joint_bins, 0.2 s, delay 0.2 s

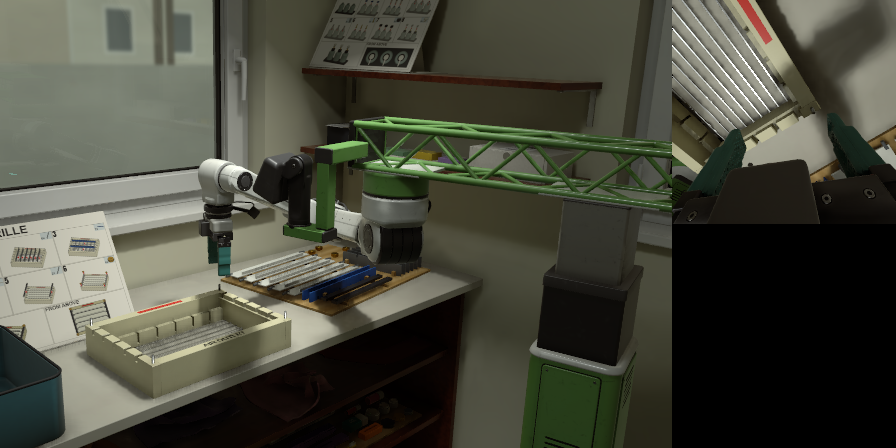R joints 41 79 -67 123 94 -115 26, 777 60 156, 0 0 -100, 82 -57 0, 94. Torso joints 271. Base. Camera -322 1280 678, 51 -82 -25, -84 -54 3

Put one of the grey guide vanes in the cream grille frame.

144 137 121 133 134 139 127 146 126 128 128 128
